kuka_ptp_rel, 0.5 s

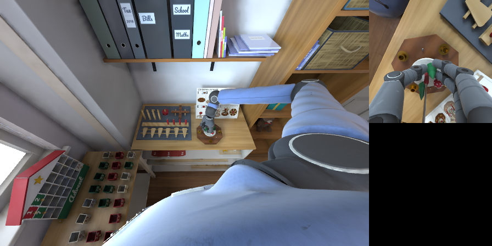R joints 55 63 -87 107 -66 -26 119, 593 -440 94, 6 -4 -100, 99 16 5, 10, tips 0 -17 176, 15 13 178, -15 18 178. Torso joints 933. Base. Head -23 53. Camera 124 -38 980, 55 -23 -80, -39 -92 0

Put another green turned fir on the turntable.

PTP_REL {A1 -0.11, A2 -0.50, A3 -0.13, A4 -0.55, A5 -0.26, A6 -0.26, A7 0.07}
GRIP(0.0)
